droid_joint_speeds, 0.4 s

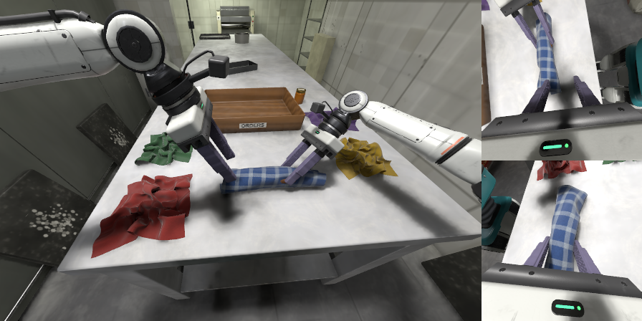R joints 76 42 -76 74 120 -88 -57, 482 -146 38, -28 60 -75, 95 6 -31, 60. L joints 109 37 -93 109 114 -70 -15, 414 27 153, 3 -40 -91, -100 -7 0, 62. Torso joints 398. Base. Head 0 45. Camera 152 0 429, 71 0 -71, 0 -100 0

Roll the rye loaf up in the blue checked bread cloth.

[0.01, -0.03, 0.00, -0.05, 0.00, -0.03, -0.01, 0.43, 0.00, 0.00, 0.00, 0.00, 0.00, 0.00, 0.00, 0.52, 0.000, 0.000, 0.000, 0.000, 0.00, 0.00]
